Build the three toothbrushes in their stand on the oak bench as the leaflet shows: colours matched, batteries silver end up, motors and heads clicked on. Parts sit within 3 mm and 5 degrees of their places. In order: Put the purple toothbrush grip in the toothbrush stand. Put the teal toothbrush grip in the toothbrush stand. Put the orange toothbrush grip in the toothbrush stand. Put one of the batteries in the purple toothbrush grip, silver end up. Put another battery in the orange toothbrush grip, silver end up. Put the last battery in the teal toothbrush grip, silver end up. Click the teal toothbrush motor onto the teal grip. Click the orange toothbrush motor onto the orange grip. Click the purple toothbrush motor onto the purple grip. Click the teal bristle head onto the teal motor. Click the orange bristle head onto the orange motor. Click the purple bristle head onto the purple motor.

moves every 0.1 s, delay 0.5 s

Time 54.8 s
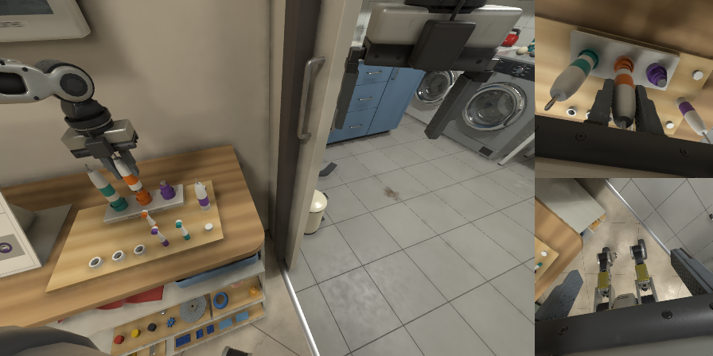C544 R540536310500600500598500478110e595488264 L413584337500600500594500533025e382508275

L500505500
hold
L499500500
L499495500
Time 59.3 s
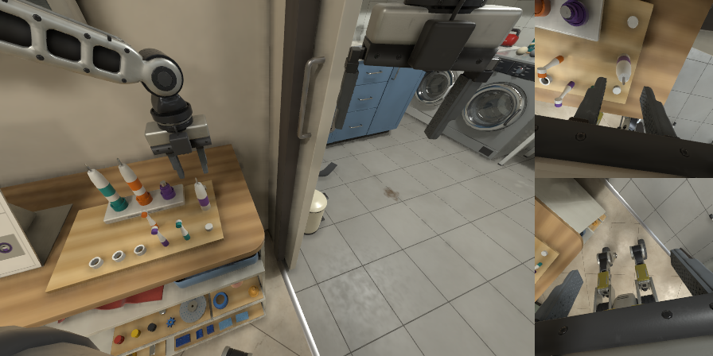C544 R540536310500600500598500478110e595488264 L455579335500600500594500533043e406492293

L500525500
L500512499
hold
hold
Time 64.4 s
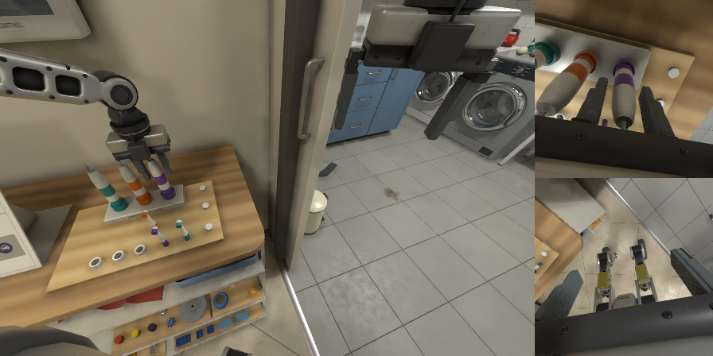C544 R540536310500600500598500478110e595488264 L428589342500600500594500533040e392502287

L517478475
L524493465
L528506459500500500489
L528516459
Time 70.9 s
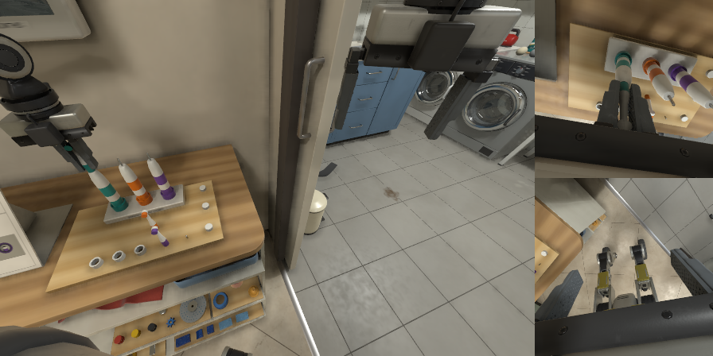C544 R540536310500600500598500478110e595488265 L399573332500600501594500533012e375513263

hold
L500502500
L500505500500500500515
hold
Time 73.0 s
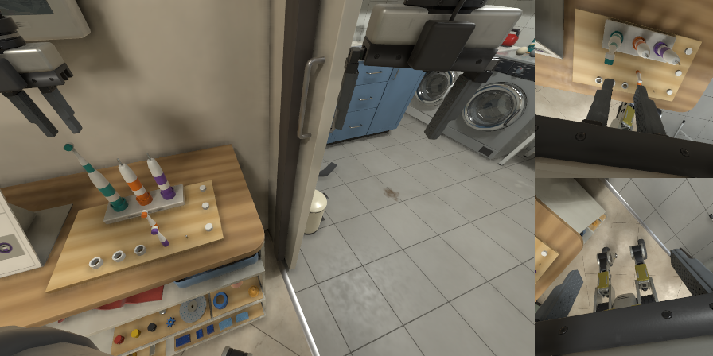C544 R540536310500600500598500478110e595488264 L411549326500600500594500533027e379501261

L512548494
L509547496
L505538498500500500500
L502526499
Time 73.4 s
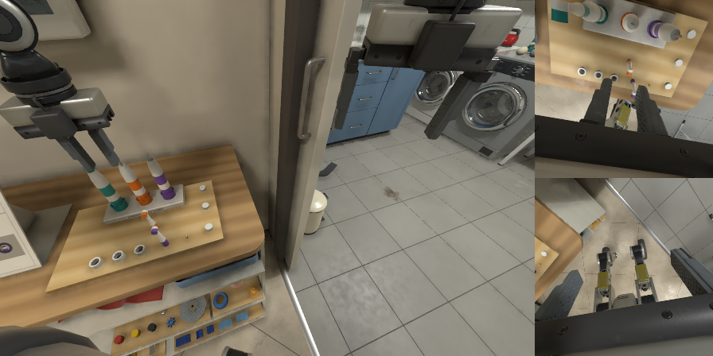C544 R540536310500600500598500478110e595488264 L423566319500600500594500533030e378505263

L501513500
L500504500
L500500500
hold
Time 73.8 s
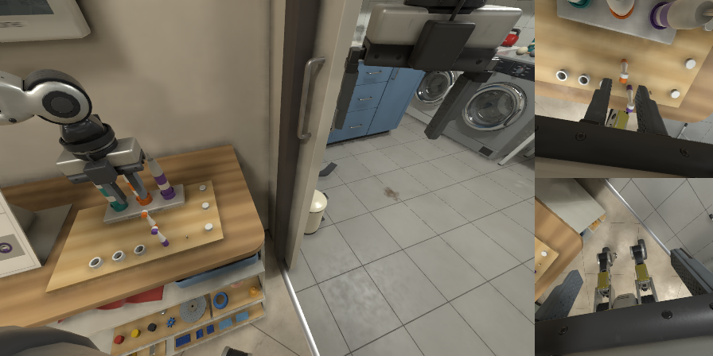C544 R540536310500600500598500478110e595488264 L427586317500600500594500533030e379509268

L500502500
L499511500
L499522500
L500535500
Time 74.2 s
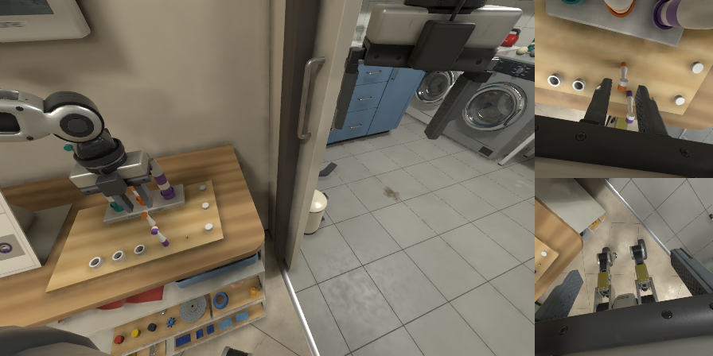C544 R540536310500600500598500478110e595488264 L427589317500600500594500533030e379510270

L500541500
L500534500
L500523500
L500511500
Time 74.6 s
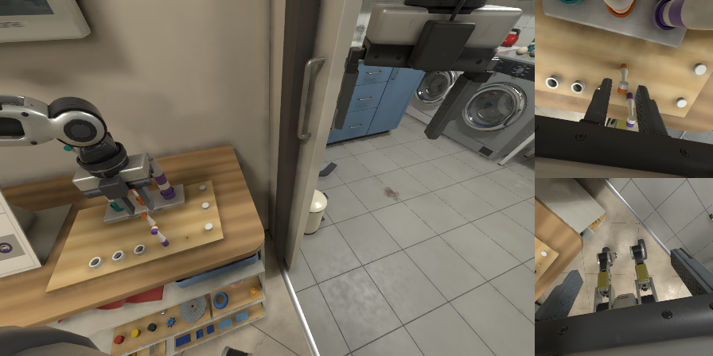C544 R540536310500600500598500478110e595488264 L427593317500600500594500533030e379510270

hold
hold
L500500500500500500470
hold
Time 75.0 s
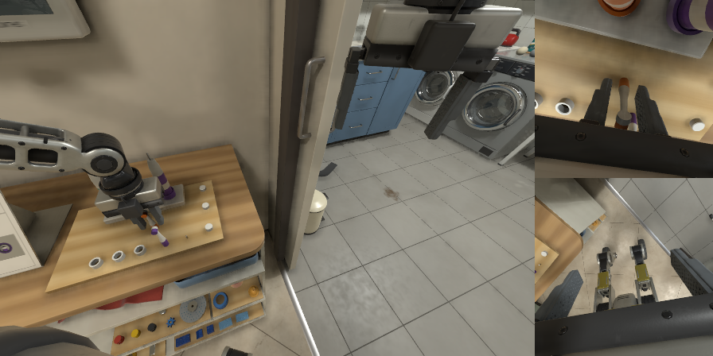C544 R540536310500600500598500478110e595488264 L427609317500600500594500533030e382512279

hold
hold
L500498500
L500489500
L500478500
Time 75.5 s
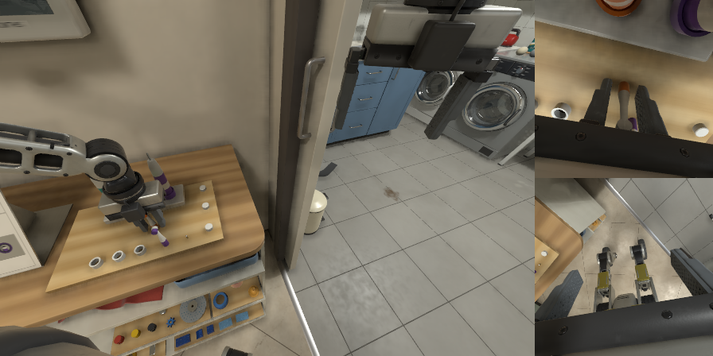C544 R540536310500600500598500478110e595488264 L427610317500600500594500533012e383512279

L500466500
L500457500
L499453502
L497453504
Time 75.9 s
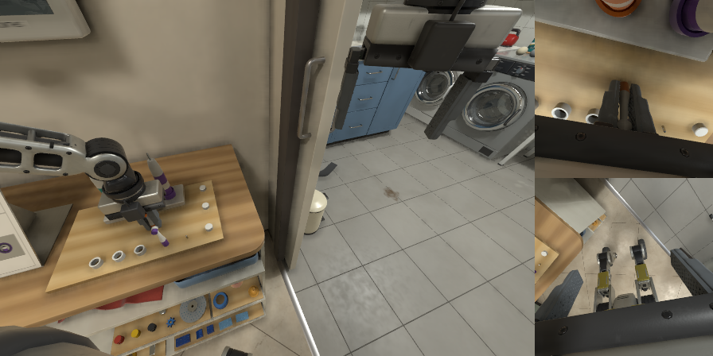C544 R540536310500600500598500478110e595488264 L427609317500600500594500533012e382512279

L493456508
L490458514
L486462520
L483467525
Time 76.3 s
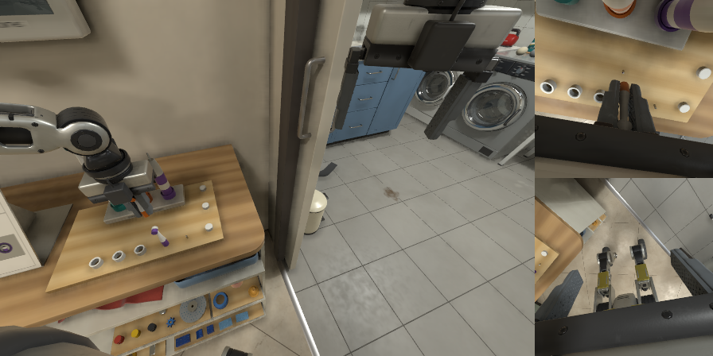C544 R540536310500600500598500478110e595488264 L427590318500600501594500533012e379510270

L481476528
L481485528
L485495522
L490502515
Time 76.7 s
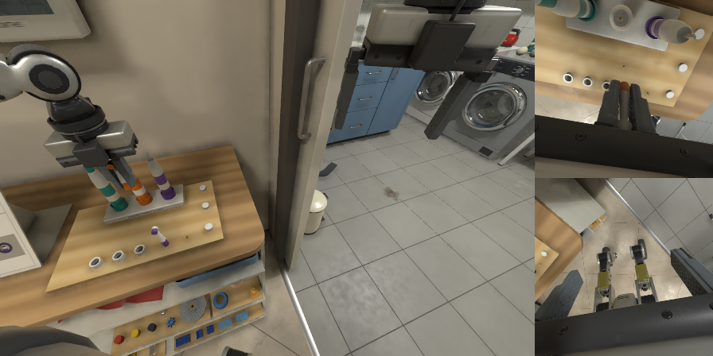C544 R540536310500600500598500478110e595488264 L424573322500600500594500533012e379507267

L495504508
hold
L500500500
hold
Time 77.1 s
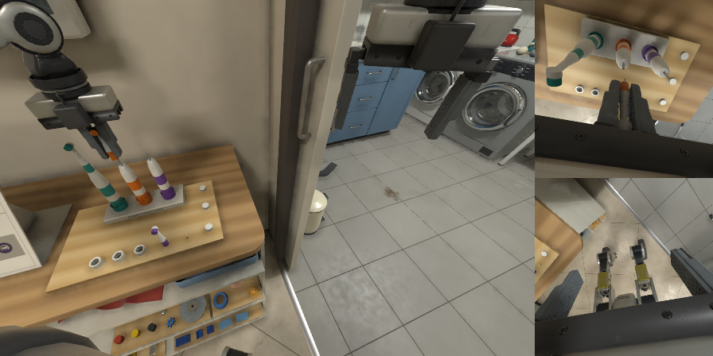C544 R540536310500600500598500478110e595488264 L415564334500600500594500533012e382501270

hold
L500503500
L500505500
L500507500
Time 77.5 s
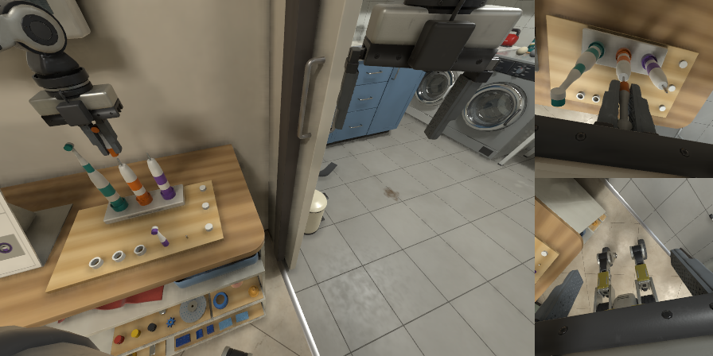C544 R540536310500600500598500478110e595488264 L414565337500600500594500533012e383500272

L500507500
L500509500
L501511500
L500512500
L499512499
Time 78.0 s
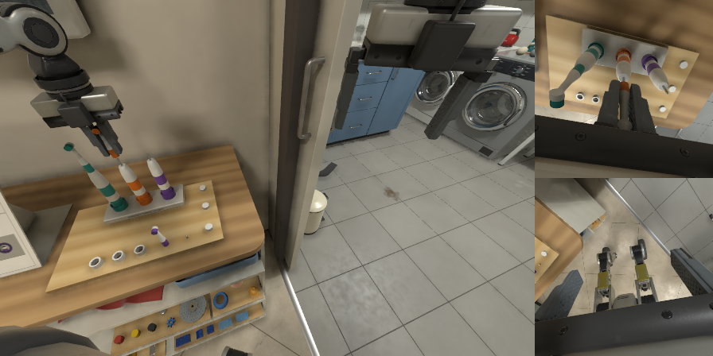C544 R540536310500600500598500478110e595488264 L414566337500600500594500533012e383501272

L500510500
L500509500
L499500500
L499495499
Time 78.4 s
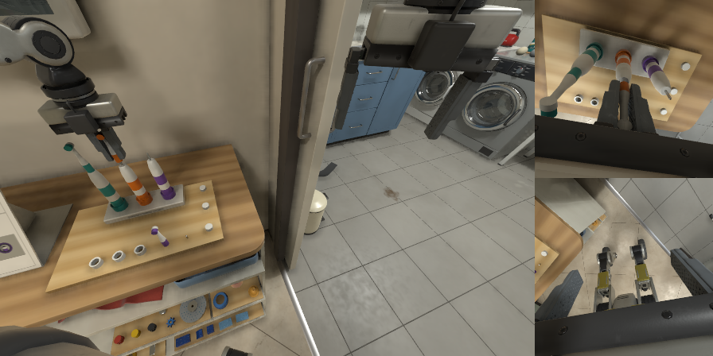C544 R540536310500600500598500478110e595488264 L414570337500600500594500533012e383502273

L500494500
hold
hold
hold
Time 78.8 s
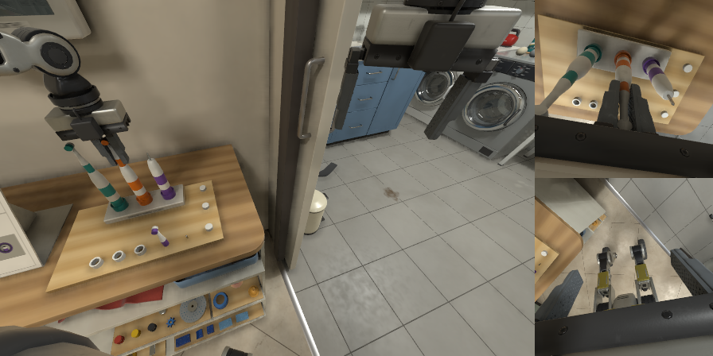C544 R540536310500600500598500478110e595488265 L414573337500600500594500533012e383503273

L500502500
L500505500500500500515
hold
hold
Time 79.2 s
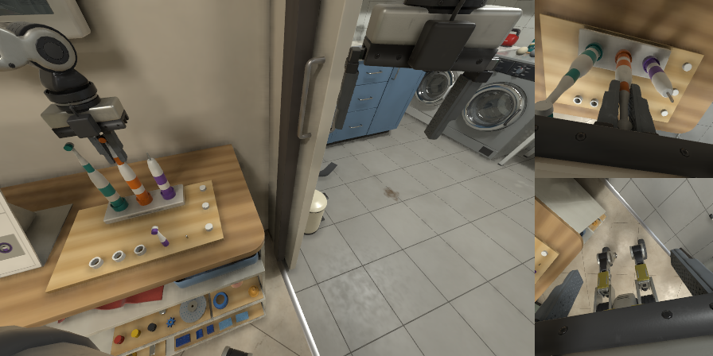C544 R540536310500600500598500478110e595488264 L414571337500600500594500533012e383502273

hold
L500498500
L500488500
L500474500
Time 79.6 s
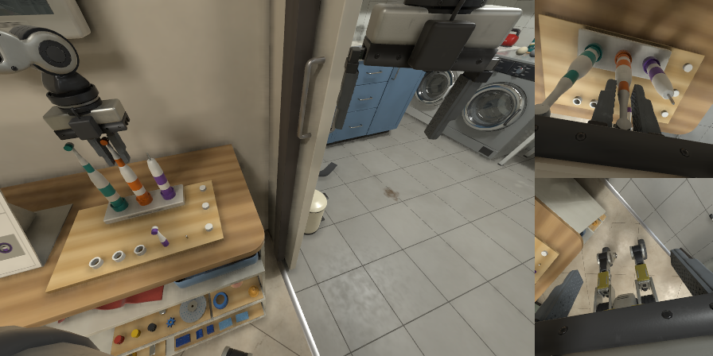C544 R540536310500600500598500478110e595488264 L414572337500600500594500533027e383503273

L500460500
L501452499
L504455495
L509465489
L516482479
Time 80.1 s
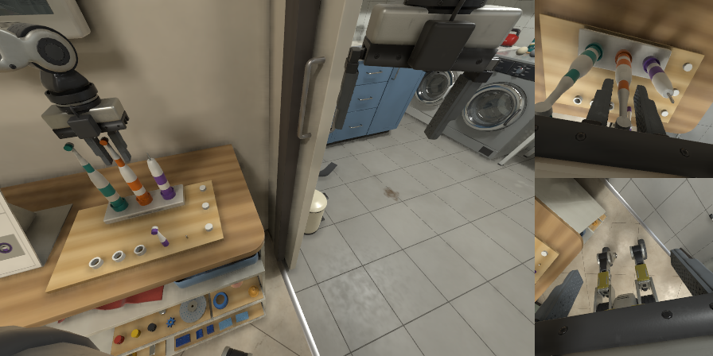C544 R540536310500600500598500478110e595488264 L414569337500600500594500533027e383501272

L523499470
L527514465
L528523465
L525531468
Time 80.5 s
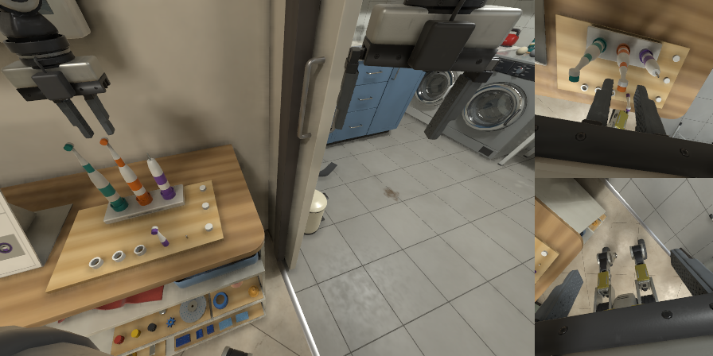C544 R540536310500600500598500478110e595488264 L414551336500600500594500533027e385496270

L522538472499500499503
L518543477
L515547481
L511549486500500500500
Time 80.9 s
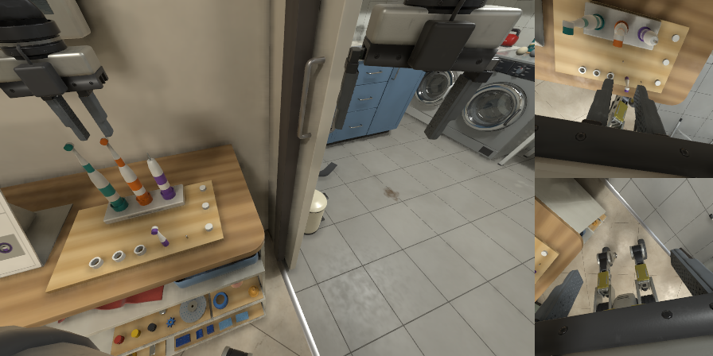C544 R540536310500600500598500478110e595488264 L425551322500600501594500533027e382497264

L508548490
L505539494
L502528498
L501514500
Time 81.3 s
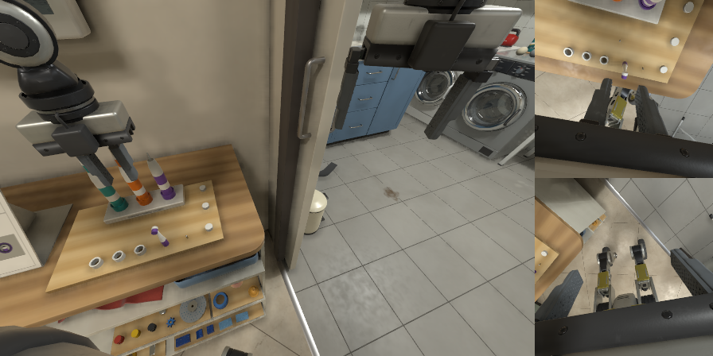C544 R540536310500600500598500478110e595488264 L434565311500600500594500533030e380501264

L500504500
hold
hold
L500511500
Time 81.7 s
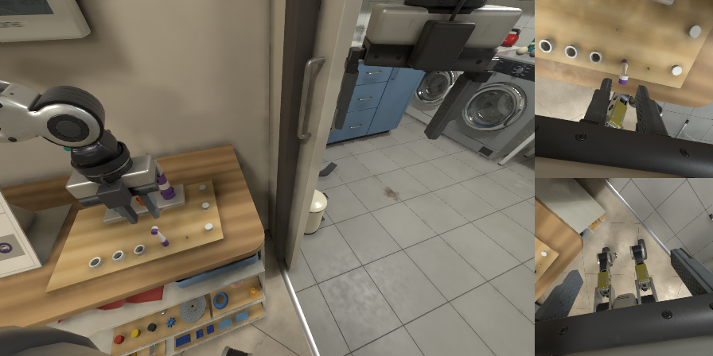C544 R540536310500600500598500478110e595488264 L437586306499600500594501533030e381504270

L500523500
L500535500
L500541500
L500535500
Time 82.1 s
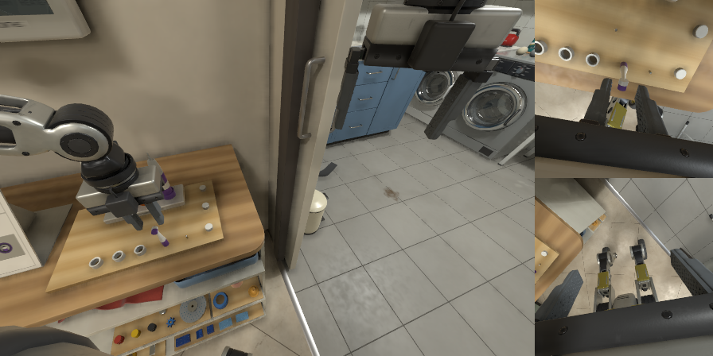C544 R540536310500600500598500478110e595488264 L437589306500600500594500533030e381505272

L500522500
L500510500
L500503500
hold
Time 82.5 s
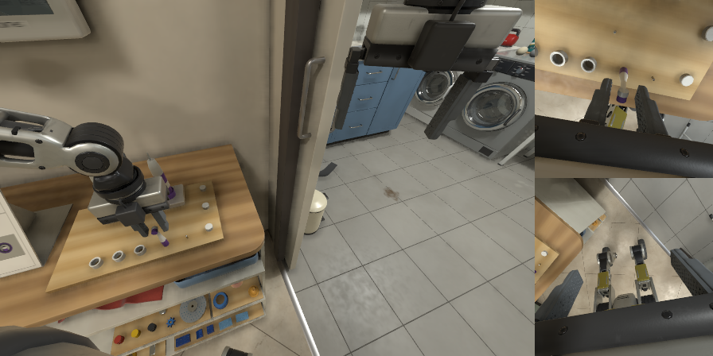C544 R540536310500600500598500478110e595488264 L437599306500600500594500533030e383507277

L500500500500500500470
hold
hold
hold
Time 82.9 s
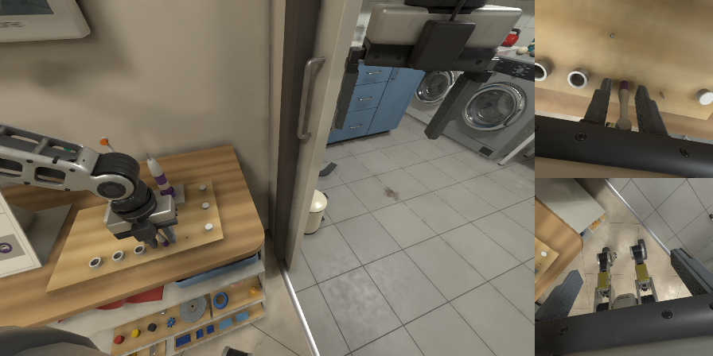C544 R540536310500600500598500478110e595488264 L437610306500600500594500533030e386509283

L500498500
L500487500
L500474500
L499461503
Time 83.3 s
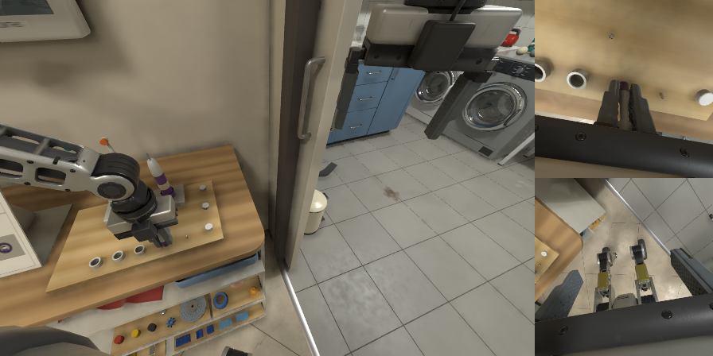C544 R540536310500600500598500478110e595488264 L437610306500600500594500533012e386509283

L498453507
L496451513
L494453519
L493457524
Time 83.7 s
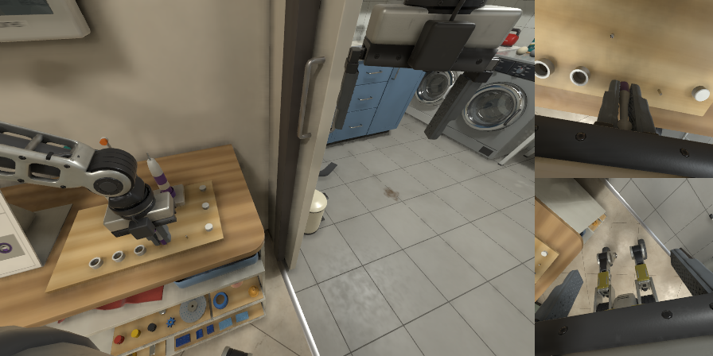C544 R540536310500600500598500478110e595488264 L437606306500600500594500533012e385509282

L493461530
L492466535
L490472538
L489479541
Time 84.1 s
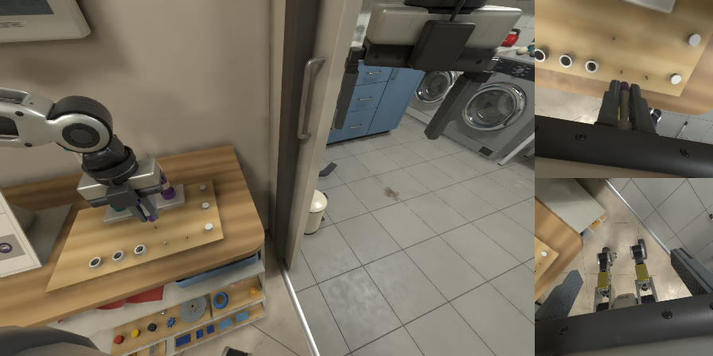C544 R540536310500600500598500478110e595488264 L436585311500600500594500533012e382504272

L489486543
L491495534
L494503522
L497504511
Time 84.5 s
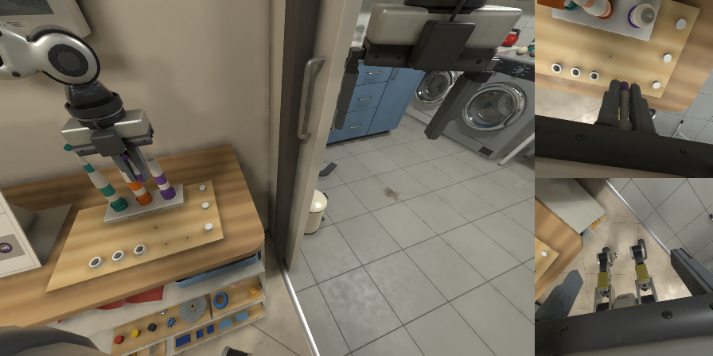C544 R540536310500600500598500478110e595488264 L432568326500600500594500533012e386496273

hold
hold
hold
L500503500
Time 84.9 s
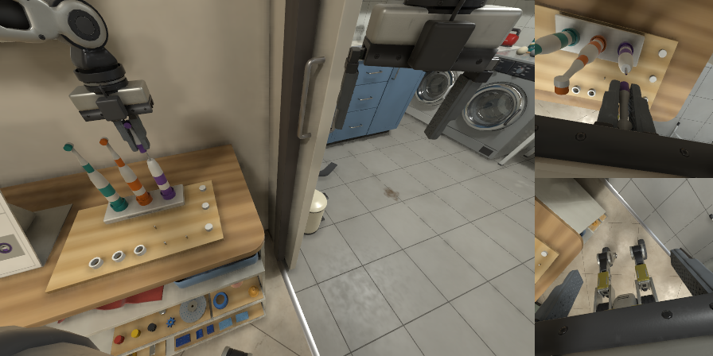C544 R540536310500600500598500478110e595488264 L428565341500600499594500533012e392494281

L500505500
L500507500
L500507500
L500509500
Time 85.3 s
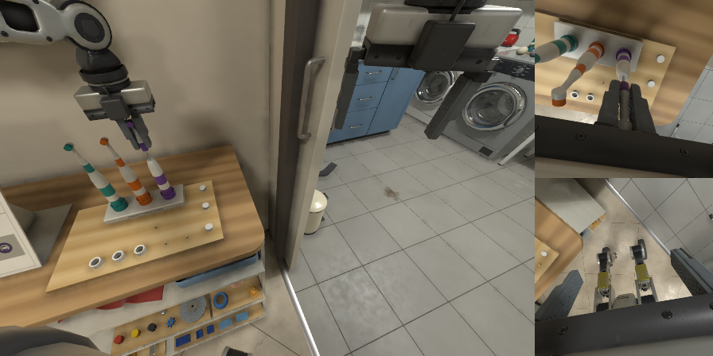C544 R540536310500600500598500478110e595488264 L428565342500600500594500533012e393494281

L500511500
L500512500
L500512500
L499510500
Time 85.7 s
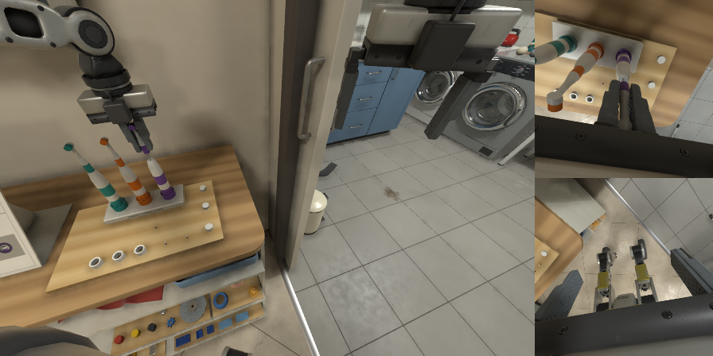C544 R540536310500600500598500478110e595488264 L428567342500600500594500533012e393495282

L499509499
L499501500
L499495500
L500494500
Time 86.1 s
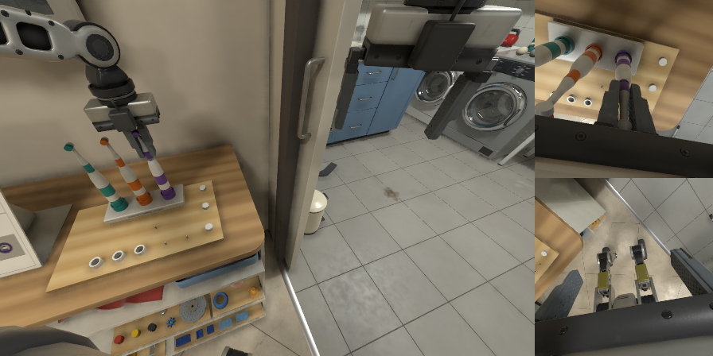C544 R540536310500600500598500478110e595488265 L428572342500600500594500533012e393496283

hold
L500498500
hold
hold
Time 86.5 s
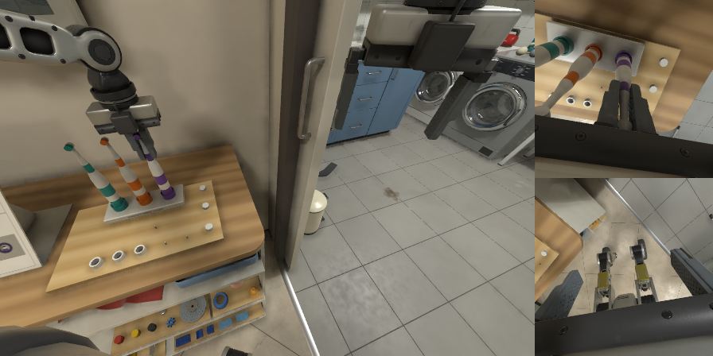C544 R540536310500600500598500478110e595488264 L428572342500600500594500533012e393496283

hold
L500503500
L500505500500500500515
L500504500
hold
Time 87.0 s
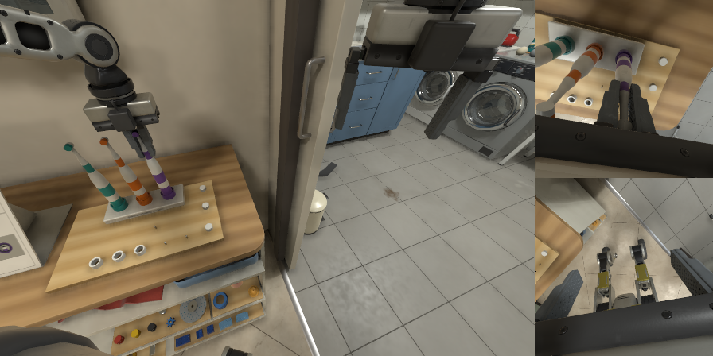C544 R540536310500600500598500478110e595488264 L428571342500600500594500533012e392496283

hold
L500498500
L500489500
L500477500
L500465500
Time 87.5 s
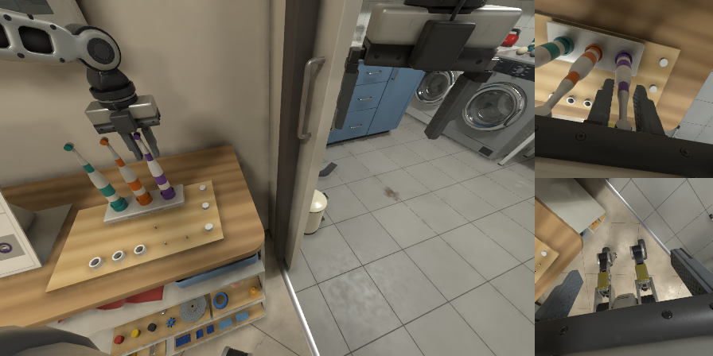C544 R540536310500600500598500478110e595488264 L428572342500600500594500533027e392496283

L500457499
L500459497
L498467492
L492476479
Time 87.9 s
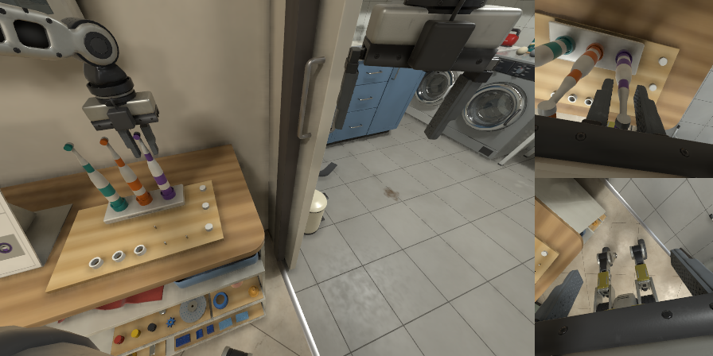C544 R540536310500600500598500478110e595488264 L428569342500600500594500533027e392496282

L486484465
L483492457
L484498455
L486503459
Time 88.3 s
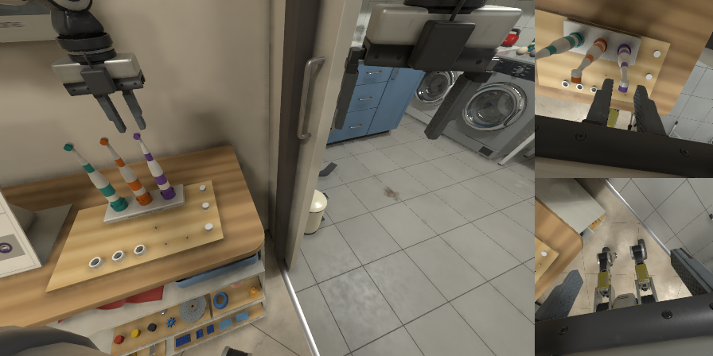C544 R540536310500600500598500478110e595488264 L428552341500600500594500533027e393491279

L487505464e477549484
L488507471499499500500e482564498
L493510481e490558507
L498510490499501501500e497515497
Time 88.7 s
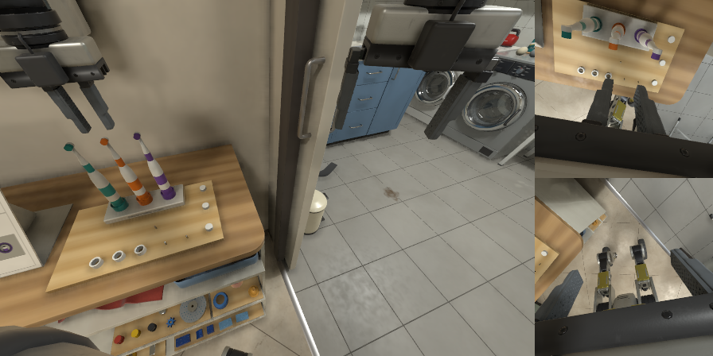C544 R540536310500600500598500478110e595488264 L422545325500600501594500533027e384495267

L499509493e499473478
L498506494e500474480
Le500493493
hold
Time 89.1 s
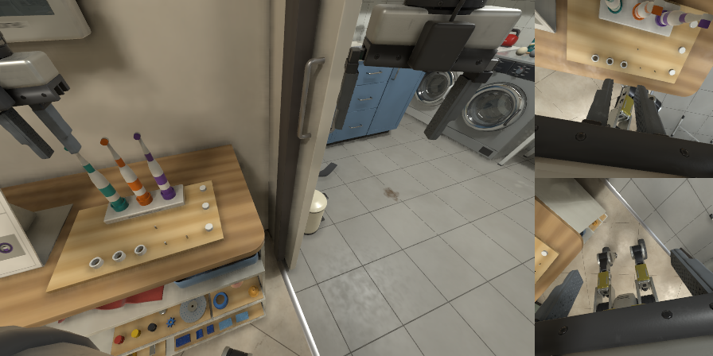C544 R540536310500600500598500478110e595488265 L417548311501600501594499534027e374518260

hold
hold
hold
hold
